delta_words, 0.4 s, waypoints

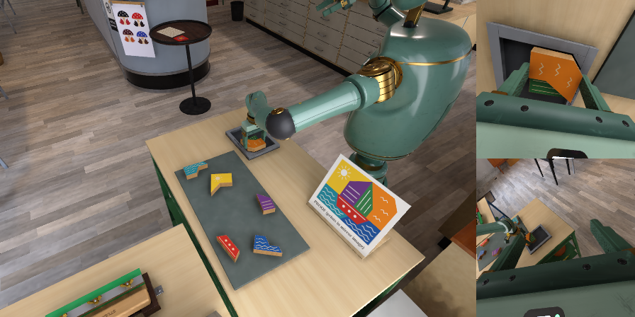R 353 369 1275, -87 50 -6, 0 12 99, 110. L 66 804 930, -1 100 2, -87 0 -50, 81. Base. Camera 849, -1 70 72, 100 1 0

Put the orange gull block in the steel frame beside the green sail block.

R right 0 L left 1 down 10 near 2 tipaway 0 close 8 B500500500
